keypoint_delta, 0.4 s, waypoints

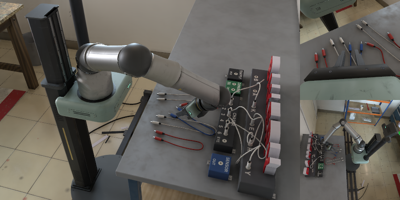R 99 887 965, -54 71 46, 65 0 76, 30. Base. Camera 1764, -2 65 76, 100 4 0

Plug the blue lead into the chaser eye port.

R479522518509499510491500489 B500500500
